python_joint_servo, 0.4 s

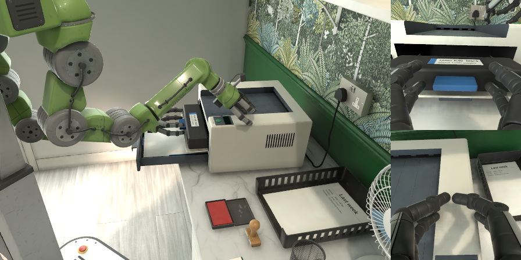R joints 19 -21 74 65 130 89 -88, 565 -464 241, 48 -57 -67, -76 -64 0, 2, tips 18 -15 142, 18 3 138, -18 38 147, -18 -35 147. L joints -33 -3 6 83 100 -19 -1, 525 -181 133, 64 -77 -3, -77 -64 0, 100, tips 18 58 147, 18 -58 147, -18 -57 147, -18 57 147. Torso joints 683. Camera -369 -858 791, 70 47 -53, 56 -83 0
right.servo_j([0.328, -0.369, 1.292, 1.126, 2.276, 1.554, -1.531])
right.gripper.move(0.002)
right.move_thumb(0.018, -0.015, 0.142)
right.move_index(0.018, 0.003, 0.138)
right.move_middle(-0.018, 0.038, 0.147)
right.move_ring(-0.018, -0.035, 0.147)
left.servo_j([-0.581, -0.056, 0.109, 1.456, 1.748, -0.340, -0.017])
left.gripper.move(0.100)
left.move_thumb(0.018, 0.058, 0.147)
left.move_index(0.018, -0.058, 0.147)
left.move_middle(-0.018, -0.057, 0.147)
left.move_ring(-0.018, 0.057, 0.147)
torso.move(0.683)

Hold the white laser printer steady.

right.servo_j([0.273, -0.445, 1.340, 1.186, 2.202, 1.581, -1.569])
right.move_thumb(0.018, -0.014, 0.142)
right.move_index(0.018, 0.003, 0.139)
right.move_middle(-0.018, 0.010, 0.140)
right.move_ring(-0.018, -0.006, 0.139)
left.servo_j([-0.579, -0.062, 0.111, 1.462, 1.747, -0.342, -0.015])
left.gripper.move(0.099)
left.move_ring(-0.018, 0.057, 0.148)
